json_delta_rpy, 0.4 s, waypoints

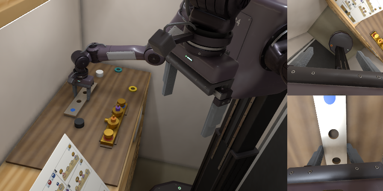R 472 -470 34, 0 0 -100, 86 -51 0, 57. L 355 228 532, 0 0 -100, 19 -98 0, 110. Base. Camera 564 512 809, -31 -73 -61, -94 31 11

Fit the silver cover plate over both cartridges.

{"right": {"position": {"x": -1.9, "y": 5.6, "z": 70.9}, "rotation": {"roll": -0.6, "pitch": -11.7, "yaw": -26.8}, "grip": 0.44}, "left": {"position": {"x": -1.1, "y": 0.7, "z": 0.2}, "rotation": {"roll": -0.1, "pitch": 0.0, "yaw": 0.0}}}
